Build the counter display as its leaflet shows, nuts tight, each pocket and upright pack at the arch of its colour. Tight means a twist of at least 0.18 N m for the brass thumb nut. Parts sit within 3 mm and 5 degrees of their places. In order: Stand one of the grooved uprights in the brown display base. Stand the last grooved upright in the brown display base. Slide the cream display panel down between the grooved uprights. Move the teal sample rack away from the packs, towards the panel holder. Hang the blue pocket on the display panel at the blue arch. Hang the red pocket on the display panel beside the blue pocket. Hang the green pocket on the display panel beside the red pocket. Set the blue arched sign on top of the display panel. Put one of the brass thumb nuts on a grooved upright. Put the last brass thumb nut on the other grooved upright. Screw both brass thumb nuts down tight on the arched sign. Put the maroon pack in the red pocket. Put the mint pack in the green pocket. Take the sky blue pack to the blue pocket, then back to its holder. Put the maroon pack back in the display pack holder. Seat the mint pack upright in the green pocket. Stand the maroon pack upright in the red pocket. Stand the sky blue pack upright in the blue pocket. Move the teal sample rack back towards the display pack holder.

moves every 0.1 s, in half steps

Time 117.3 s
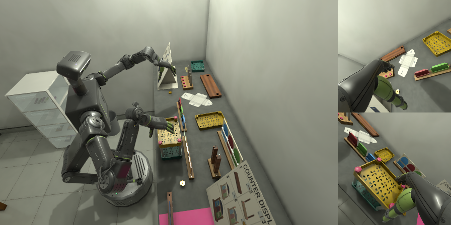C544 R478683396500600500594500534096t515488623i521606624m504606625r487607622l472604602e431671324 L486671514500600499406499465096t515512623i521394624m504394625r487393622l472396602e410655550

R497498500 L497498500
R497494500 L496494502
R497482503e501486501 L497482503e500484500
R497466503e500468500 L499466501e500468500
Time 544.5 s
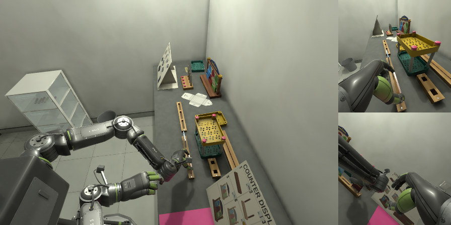C544 R477666317552584519578445529039t515520624i523574625m507574625r490540566l479539559e458622230 L513712367554583513513507401047t515495624i515412625m506455565r490458557l478459552e435654382

hold
hold
L497500497
L497504497
L497506497
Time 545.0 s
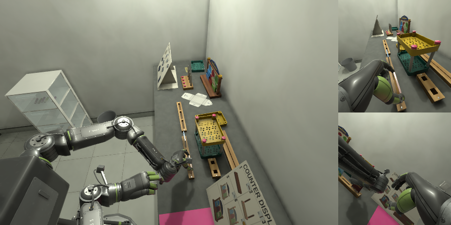C544 R477666317552584519578445529039t515520624i523574625m507574625r490540566l479539559e458622230 L513713367554583513513507401047t515495624i515412625m506455565r490458557l478459552e435654382

L497506497500502500500e503496497
L497506497
L496504499
L497502497501500499500
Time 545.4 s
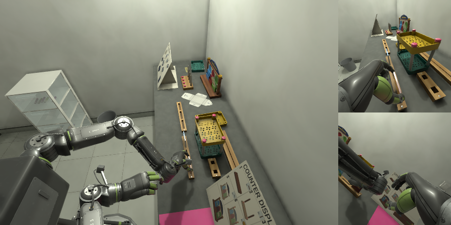C544 R477666317552584519578445529039t515520624i523574625m507574625r490540566l479539559e458622230 L513715367554583512512507401047t515495624i515412625m506455565r490458557l478459552e435654381

L499498499
Lt499492500
hold
Lt499494500i500506500
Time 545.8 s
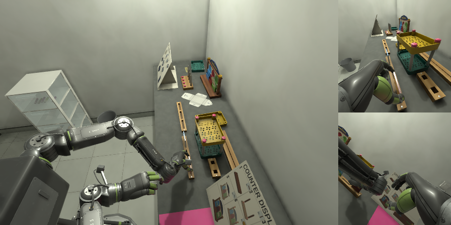C544 R477666317552584519578445529039t515520624i523574625m507574625r490540566l479539559e458622230 L513715367554583513512507401047t515496624i515411625m506455565r490458557l478459552e435654381

Lt500498500i500502500
Lt501501500i500499500
Lt501503500i500497500
Lt501505500i500495500
Lt500507500i500493500m500501504r500501504l501502502
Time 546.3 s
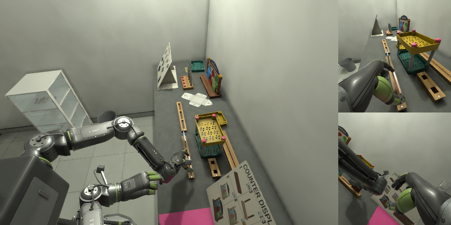C544 R477666317552584519578445529039t515520624i523574625m507574625r490540566l479539559e458622230 L513715367554583513512507401053t516499624i515407625m506455565r490458557l478459552e435654381

Lt500504500i500495500m500501507l501502503
Li500498500m500501507l500501503
R498496496 Lm500500505r500500502l500500502
R498494484499500504500 L499494499m500500503r500500502l500500502
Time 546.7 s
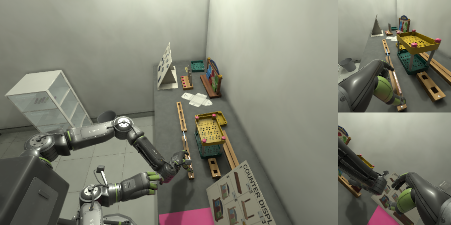C544 R477665317551584519578445530039t515520624i523574625m507574625r490540566l479539559e458622230 L513715367554583513512507401057t515502624i515404625m506457572r490459561l478460556e435654381

R498492468497502509500 L497488497m500500502r500500502
R500488442496504513500 L497478497r500500502l500500502
R502482419493504519500e484478416 L499470499m500500501r500500502
R502480405494504524500e473472397 L497462503499500499500r500500502l501500502
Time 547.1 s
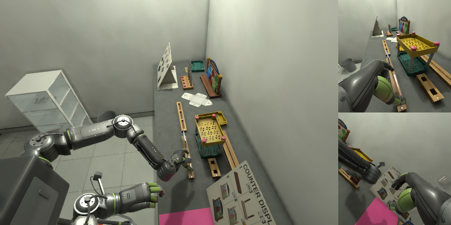C544 R477663303541590514585456529039t515520624i523574625m507574625r490540566l479539559e456619218 L513710367554583513512507401057t515502624i515404625m506457574r490459564l478461558e435653382

R502480400491504527500e465476395 L496456510496500499500t499501500i500499500
R502478400491504527500e456480395 L492458531491500497500r500501501
R502480402492504526500 L489464555486502498500t500501500r500501501l500500501
R502482402492504523500 L485472580482502496500
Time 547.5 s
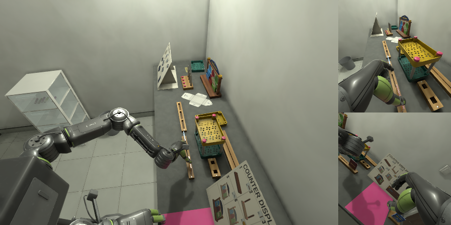C544 R477659280523597508593476529039t515520624i523574625m507574625r490540566l479539559e446615195 L512702376556583505512498401058t515503624i515403625m506457574r490460565l479461559e430648391

R503484404492502520500 L483478597477502495500
R505488402493502516500 L483480602474502495500e432480568
R505492399496504513500 L481480604474500495500e432480560
R503492398496502510500 L481480604473500494500e431484553
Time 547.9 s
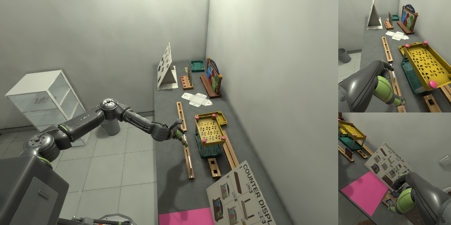C544 R478657259512599504595487528039t515520624i523574625m507574625r490540566l479539559e433617177 L508698398559580490511479403059t515503624i515403625m506457574r490460566l478461560e415644406

R502492397496502510500 L481482604473502494500e433488544
R503492398497502509500 L483480602474502495500e440488534
R505494399497502509500 L483482602474502495500e454490525
R505494405496502510500 L483482602474500495500e464494518
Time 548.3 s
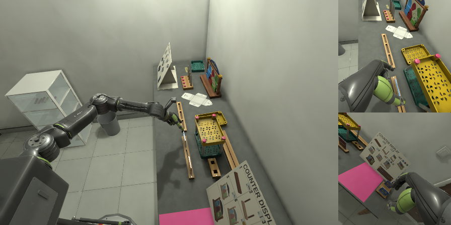C544 R478656236505600502596495526039t515520624i523574625m507574625r490540566l479539559e417622164 L504694420562574473509460409059t515503624i515403625m506457574r490460566l478461560e402642414

R505494414496502510500 L483482602474500495500e472494512
R503494436 L483482597474502495500
R500498459499500504500 L485484585477502495500
R498498479 L487488563484502496500
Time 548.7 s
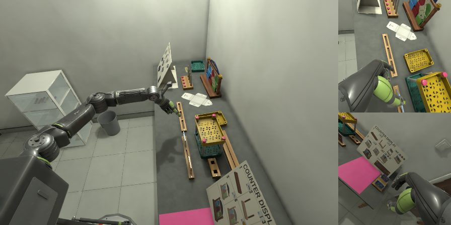C544 R479656224500600501597499526039t515520624i523574625m507574625r490540566l479539559e408625159 L501690440565565461507444418059t515503624i515403625m506457574r490460566l478461560e398641416

L491492538491500497500
L495494517496500499500
hold
hold
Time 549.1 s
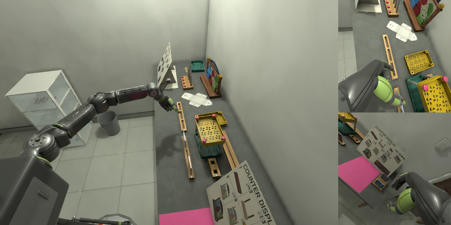C544 R479656224500600500597500526039t515520624i523574625m507574625r490540566l479539559e408625159 L501690444565563458506441419059t515503624i515403625m506457574r490460566l478461560e399641415

hold
R499498499 L499498499
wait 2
R500498500
hold
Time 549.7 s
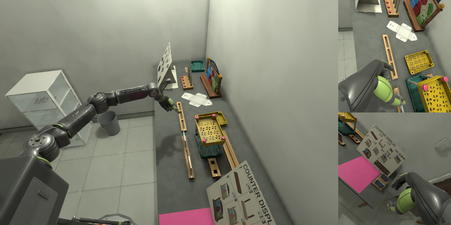C544 R479656224500600500597500526039t515520624i523574625m507574625r490540566l479539559e408625159 L501690444565564458506441419059t515503624i515403625m506457574r490460566l478461560e399641415

hold
hold
B501501500
B504506500
B509513500
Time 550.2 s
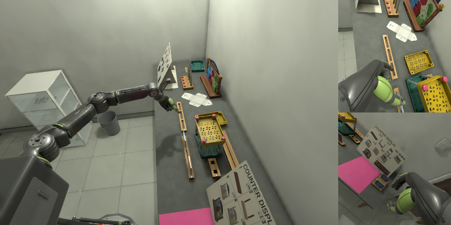C544 R479656225500600501597499526039t515520624i523574625m507574625r490540566l479539559e409625160 L501689444565564459506441419059t515503624i515403625m506457574r490460566l478461560e400641416

B514520500
B519526500
B523532500
B527537501
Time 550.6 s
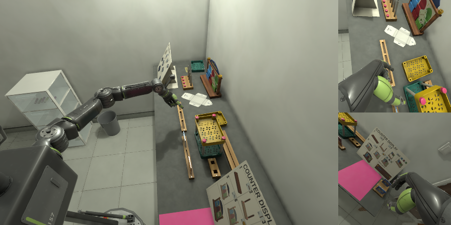C544 R486656236500600501597500526039t515520624i523574625m507574625r490540566l479539559e416625172 L508690456565564459506441419059t515503624i515403625m506457574r490460566l478461560e407641427

B531542501
B534547500
B535550500
R497498503 B537552501
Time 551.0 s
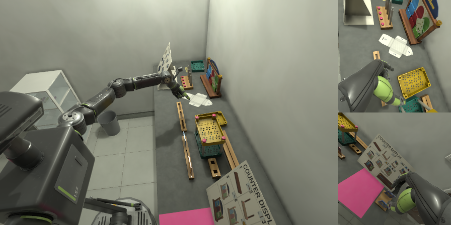C544 R499656258500600501596500526039t515520624i523574625m507574625r490540566l479539559e428625193 L520690477565564459506441419059t515503624i515403625m506457574r490460566l478461560e419641449

B540555501
B541557500
B541557500
B541556501
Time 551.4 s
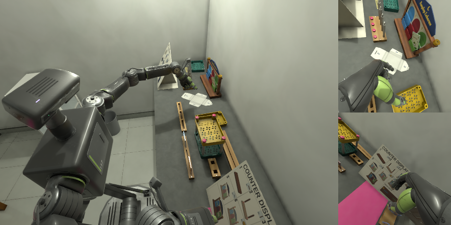C544 R515656285500600500596500526039t515520624i523574625m507574625r490540566l479539559e444625220 L536690504565564459506441419059t515503624i515403625m506457574r490460566l478461560e434641475

B540555501
B539554501
B537551500
B535549500
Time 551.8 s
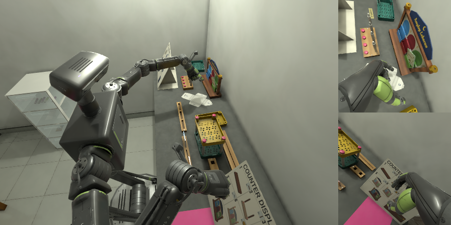C544 R530656310500600500596500527039t515520624i523574625m507574625r490540566l479539559e459625245 L550690530565564459506441419059t515503624i515403625m506457574r490460566l478461560e448641501

B532545500
B528540501
B525534501
B521528500
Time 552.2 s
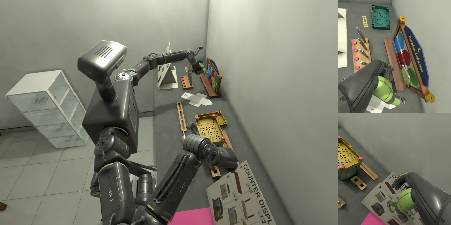C544 R541656330500600500596500527039t515520624i523574625m507574625r490540566l479539559e470625264 L561690550565564459506441420059t515503624i515403625m506457574r490460566l478461560e459641520

B516523500
R497500494500500500500 B512517500
R496498496 B507510500
hold
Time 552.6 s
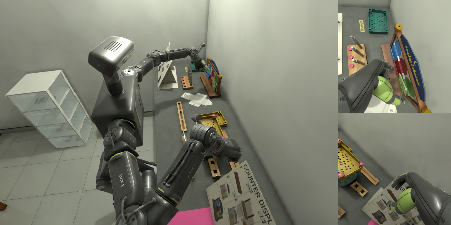C544 R545656338500600500596500527039t515520624i523574625m507574625r490540566l479539559e475625272 L566690558565564459506441419059t515503624i515403625m506457574r490460566l478461560e464641528

hold
R497498497
R499500513500500497500 L501504496
R498500534501498496500 L506516497
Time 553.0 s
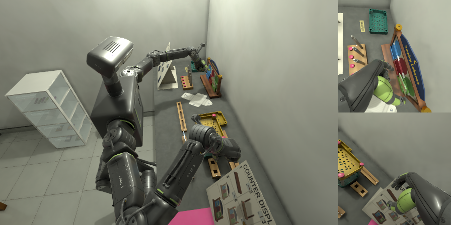C544 R545656338501600500596499527039t515520624i523574625m507574625r490540566l479539559e476625273 L565690557565564459506441419059t515503624i515403625m506457574r490460566l478461560e464641528

R497498558503498491500 L510526493500502500500
R493498577505498486500 L511528488
R492498589505498483500 L508522488
R491498594507498481500 L503514491
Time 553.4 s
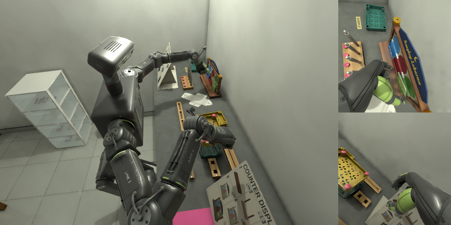C544 R545656355510599503595489528039t515520624i523574625m507574625r490540566l479539559e484623277 L568696555565564458505441419059t515503624i515403625m506457574r490460566l478461560e466644527

R492500595507498481500e563476547 L500506494
R491500596505498483500 L500498497500502500500
R491500596505498483500
R492504595508496483500
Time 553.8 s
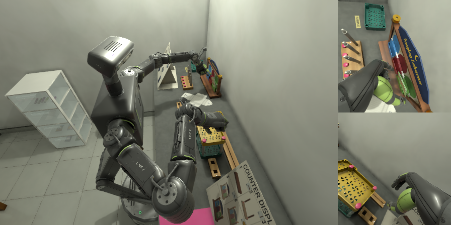C544 R544656379525597508592474529039t515520624i523574625m507574625r490540566l479539559e503618293 L568697555564564458505441419059t515503624i515403625m506457574r490460566l478461560e467644526

R492510595507496481500
R492516592505498483500e567498589
R492520592507498481500e562504595
R492522592507498481500e556512598
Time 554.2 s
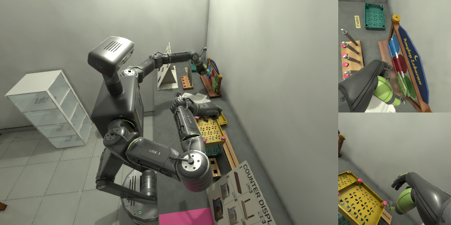C544 R544659398536593512588462530039t515520624i523574625m507574625r490540566l479539559e513618308 L568697555565564458505441419059t515503624i515403625m506457574r490460566l478461560e467644526

R492524592508498483500
R492522592505498483500
R494520588505498483500
R494518579507498484500e521520591
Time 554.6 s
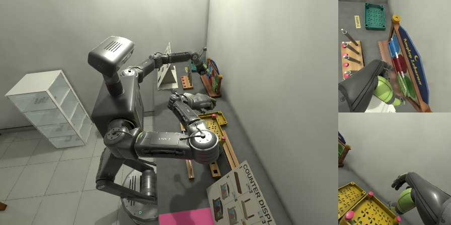C544 R543664419547587516582450529039t515520624i523574625m507574625r490540566l479539559e523624331 L568697555565564458505441419059t515503624i515403625m506457574r490460566l478461560e467644526

R494514555505498489500
R495508534503498491500
R498504514
hold
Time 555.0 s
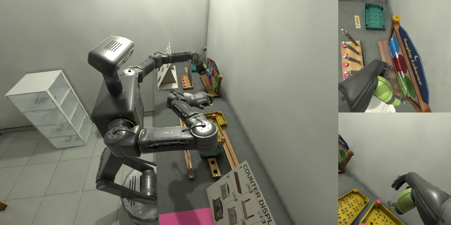C544 R543667428552583519578444529039t515520624i523574625m507574625r490540566l479539559e524626341 L568697555565564458505441419059t515503624i515403625m506457574r490460566l478461560e467644527

hold
hold
hold
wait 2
L499498499
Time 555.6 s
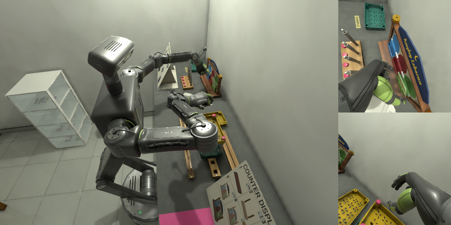C544 R543667428552583519578445529039t515520624i523574625m507574625r490540566l479539559e524626341 L568697555565564458505441419059t515503624i515403625m506457574r490460566l478461560e467644526

hold
hold
hold
L503500497503498500500t500495501i500504501
L507504498504496501500t500491501i500509501m500500497r500500498l501500498
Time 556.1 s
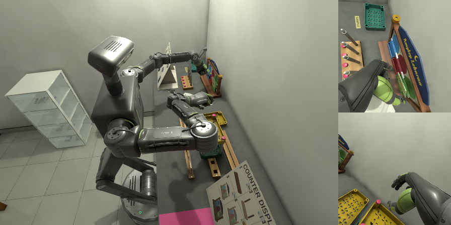C544 R543667428552583519578444529039t515520624i523574625m507574625r490540566l479539559e524626341 L569698555565564459506442419056t515501625i515405626m506457574r490460566l478461560e467644526

L513506498504496501500t500496501i500503501m500500499r500500501l501500500
L516508498504496501500t500494501i500505501m500500498r500500498l500500498
L514510497t500503499i500497499m500500502r500500501l500500501
L510508496
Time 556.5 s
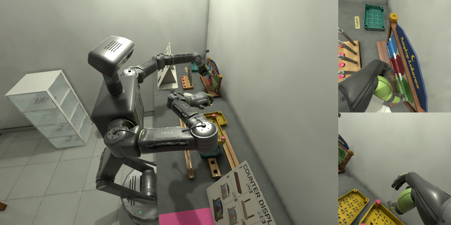C544 R543667428552583519578445529039t515520624i523574625m507574625r490540566l479539559e524626341 L573700555565566462508444418049t515497625i515409626m506457573r490460565l479461559e472645524

L507506493
L505504491r500500501
L505504491
L504504493
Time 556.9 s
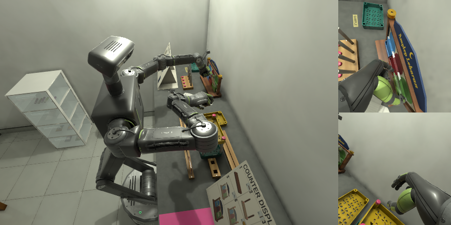C544 R543667428552583519578445529039t515520624i523574625m507574625r490540566l479539559e524626341 L574702554565566462508444418053t515500624i515406625m506457574r490460566l479461560e474646522

L503502494
hold
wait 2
Lt500495501i500504501
L497498494t500491501i501509501m500500497r500500497l500500498
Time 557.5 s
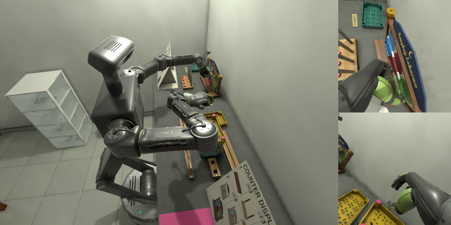C544 R543667428552583519578445529039t515520624i523574625m507574625r490540566l479539559e524626341 L575703554565566462508444418053t515499624i515407625m506457574r490460566l479461560e475647522

Lt500496500i500503500m500500499r500500499l501500500
L498498496t500495500i500505500m500500498r500500498l500500498
L498498496t500495500i500505500m500500497r500500497l501500497
hold
